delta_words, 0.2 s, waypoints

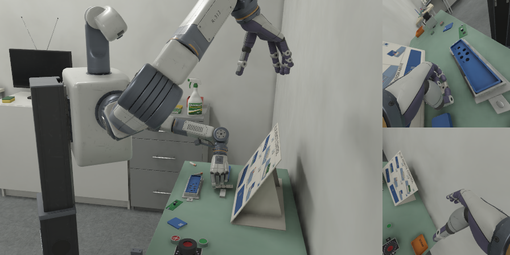R 175 146 926, 0 100 0, 91 0 40, 96, tips 15 -12 123, 21 106 124, 4 106 125, -13 107 122, -28 104 102. L 118 732 1436, 0 100 -4, 11 4 99, 11, tips 17 -28 106, 18 -64 108, 6 -43 68, -10 -41 61, -22 -41 55. Base. Camera 733, 1 31 95, 100 -3 0

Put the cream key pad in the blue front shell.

R right 0 L up 11 close 1t500498500i500501500m500500503r500500503l501501503 B500499500
